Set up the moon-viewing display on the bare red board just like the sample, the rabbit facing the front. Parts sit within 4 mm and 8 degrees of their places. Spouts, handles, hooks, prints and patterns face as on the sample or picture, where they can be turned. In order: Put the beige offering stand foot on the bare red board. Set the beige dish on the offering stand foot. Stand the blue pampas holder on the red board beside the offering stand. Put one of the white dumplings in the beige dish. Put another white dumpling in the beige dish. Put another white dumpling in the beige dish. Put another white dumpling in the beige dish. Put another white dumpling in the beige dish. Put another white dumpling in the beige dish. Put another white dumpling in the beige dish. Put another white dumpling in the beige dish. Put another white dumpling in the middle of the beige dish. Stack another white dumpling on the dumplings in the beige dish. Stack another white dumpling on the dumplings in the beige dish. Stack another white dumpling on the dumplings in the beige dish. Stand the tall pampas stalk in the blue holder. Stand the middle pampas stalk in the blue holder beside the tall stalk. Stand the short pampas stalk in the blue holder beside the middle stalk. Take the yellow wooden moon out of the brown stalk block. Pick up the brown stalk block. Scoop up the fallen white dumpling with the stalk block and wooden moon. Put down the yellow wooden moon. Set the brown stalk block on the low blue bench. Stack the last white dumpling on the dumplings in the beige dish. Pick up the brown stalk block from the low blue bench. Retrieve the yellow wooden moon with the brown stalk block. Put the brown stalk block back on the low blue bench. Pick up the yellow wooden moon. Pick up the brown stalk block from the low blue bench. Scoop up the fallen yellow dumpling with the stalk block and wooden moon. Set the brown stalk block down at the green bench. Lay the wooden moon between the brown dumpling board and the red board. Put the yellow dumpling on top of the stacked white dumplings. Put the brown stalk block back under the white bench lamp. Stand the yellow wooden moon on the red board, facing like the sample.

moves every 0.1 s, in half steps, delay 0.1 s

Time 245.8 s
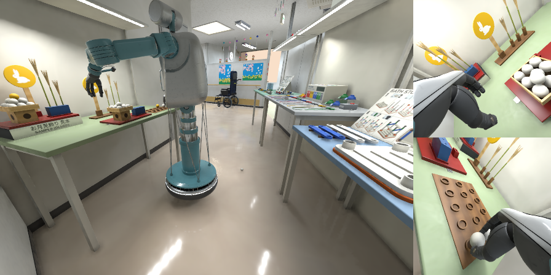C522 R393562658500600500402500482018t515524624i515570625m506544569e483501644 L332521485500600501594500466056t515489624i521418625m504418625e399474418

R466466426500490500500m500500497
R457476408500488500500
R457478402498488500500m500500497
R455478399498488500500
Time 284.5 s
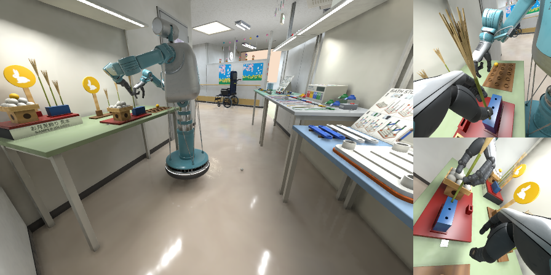C522 R348537595500600500424500435024t515520624i515574625m507543574e384515678 L354526552541589519543500410024t515472624i521434625m504433625e397482474

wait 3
L500500498
L500500500
L497500505
L494500511
L493500513
L496500511
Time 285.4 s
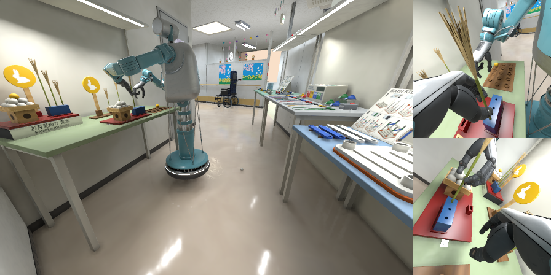C522 R348537595500600500424500435024t515520624i515574625m507543574e384515678 L353526553541589519543500410024t515472624i521434625m504433625e396483475

hold
L500500502
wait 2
L496504507
L493506513e488500508
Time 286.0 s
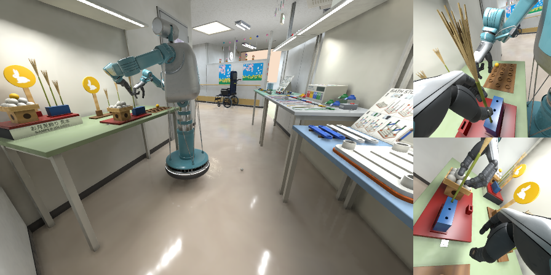C522 R348537595500600500424500435024t515520624i515574625m507543574e384515678 L353526554541589519543500410024t515472624i521434625m504433625e395483476

L491504515
L491500515
L493500513
L496500511
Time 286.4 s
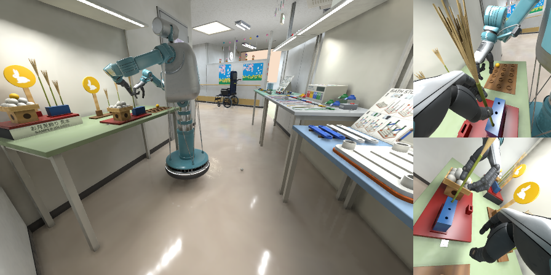C522 R348537595500600500424500435024t515520624i515574625m507543574e384515678 L351527557541589519543500410024t515472624i521434625m504434625e392484477

L497500505
hold
L504498493
L509498485
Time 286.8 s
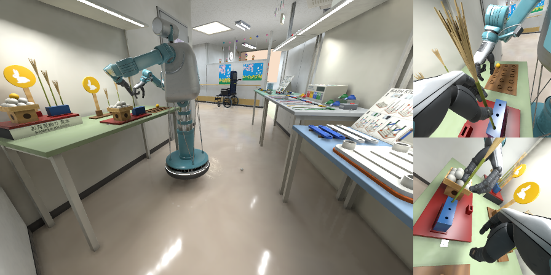C522 R348537595500600500424500435024t515520624i515574625m507543574e384515678 L350527559541589519543500410024t515473624i521434625m504434625e391484478

L512498480
L512498482
L506498489
hold
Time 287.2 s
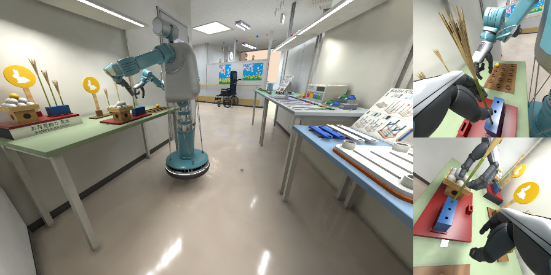C522 R348537595500600500424500435024t515520624i515574625m507543574e384515678 L352526555541589519543500410024t515473624i521434625m504434625e394483476

hold
L501500494
L504500491
L504500491
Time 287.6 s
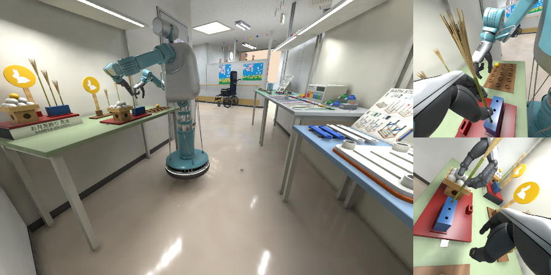C522 R348537595500600500424500435024t515520624i515574625m507543574e384515678 L353526554541589519543500410024t515473624i521434625m504434625e395483475

L504500491
L504500491
L504500493
hold
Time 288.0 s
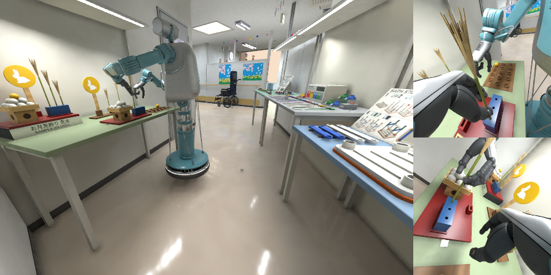C522 R348537595500600500424500435024t515520624i515574625m507543574e384515678 L354526552541589519543500410024t515473624i521434625m504434625e397482474

hold
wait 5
L497500504
L496500509
L495500513
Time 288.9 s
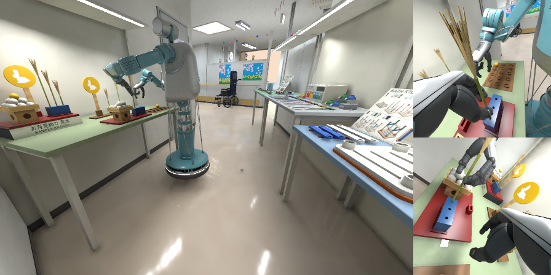C522 R348537595500600500424500435024t515520624i515574625m507543574e384515678 L353526552541589519543500410024t515473624i521434625m504434625e397482474

L495500513
L496500507
hold
hold
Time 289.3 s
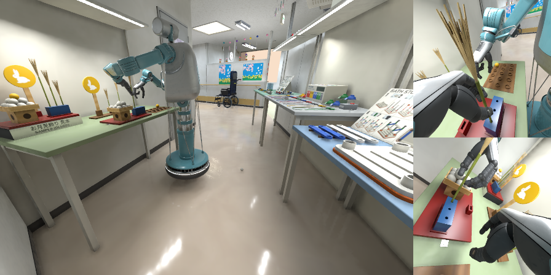C522 R348537595500600500424500435024t515520624i515574625m507543574e384515678 L353526554541589519543500410024t515473624i521434625m504434625e395483476

hold
Rt500496501i500505501m499500505
Rt500487502i501515502m499503521
Rt500476500i504524500m498523542
Rt501475498i505525497m498555544
Rt501480497m499553528
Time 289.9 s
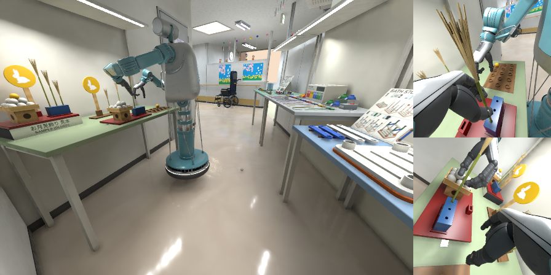C522 R348537595500600500424500435056t515503626i518593627m504554608e384515678 L353526554541589519543500410024t515473624i521434625m504433625e395483476

Rt500489498i503509498m500538509
Rm500518500
hold
hold
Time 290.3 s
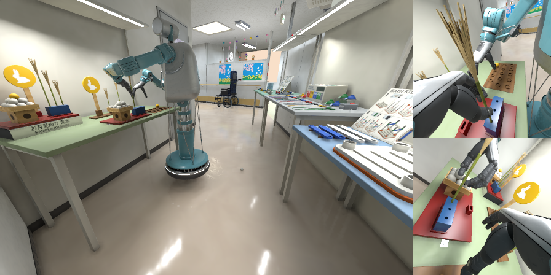C522 R348537595500600500424500435096t515488623i521606624m504604626e384515678 L353526554541589519543500410024t515473624i521434625m504434625e395483475

hold
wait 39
R490500508t500510501i500491501m500495500 L485500493
R476500520498502498500t500515501i500485501m500489500 L470500486
R454500538495504495500t500515501i500485501m500488500 L461490480500496502500
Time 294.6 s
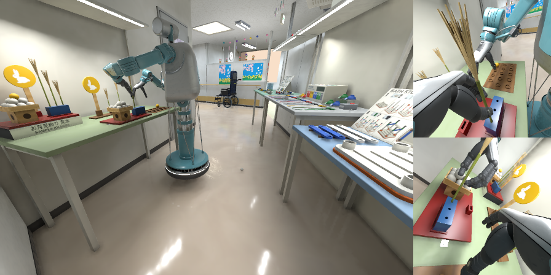C522 R348537596500600500424500435096t515490623i522603625m504605625e384514678 L352526554541589519543500410024t515473624i521434625m504434625e395483476

R436500553493506495500t500513500i500488500m500488500 L460476474497494505500
R424500562491506496500t500513500i500487500m500488500 L468448465489486512500
R418500565491508494500t500513500i500488500m500488500 L475426460484478517500
R417500569491508494500t500512500i500488500m500488500 L482432458484476521500
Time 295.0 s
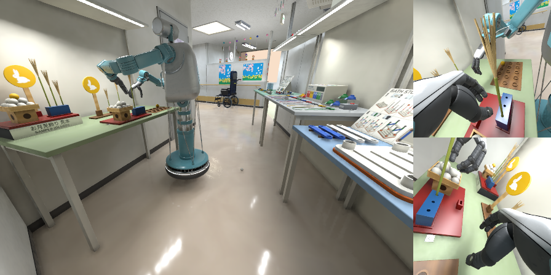C522 R336537606503600495422500437064t515509624i521585625m504589625e384511686 L344521548536592518548499412024t515473624i521434625m504434625e394480475

R417500569491508494500t500510500i500488500m500488500 L482456458483474523500
R415500569491508494500t500509500i500489500m500488500 L480492455483474523500
R415500567491508494500t500508500i500495500m500488500 L480522455483474523500
R416500565491508496500t500502500i500497500m500495500 L480552455482474521500
